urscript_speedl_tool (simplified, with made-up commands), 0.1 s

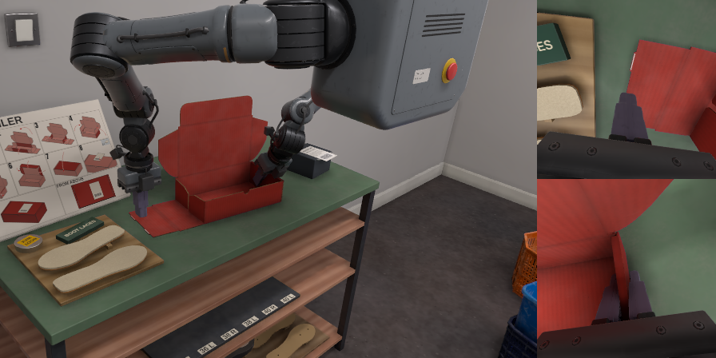R 37 677 1440, -34 83 44, 79 -1 62, 13. L -264 661 1160, 3 100 1, 76 -3 65, 0. Base. Camera 707, 4 42 91, 100 -9 0

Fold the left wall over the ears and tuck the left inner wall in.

right: speedl(in_tool([0.000, 0.000, 0.000, 0.00, 0.00, 0.00]), a=5)
right: rq_move(255)
left: speedl(in_tool([-0.002, -0.051, 0.098, 0.08, 0.00, 0.70]), a=5)
left: rq_move(255)
set_base([0.000, 0.000, 0.00])
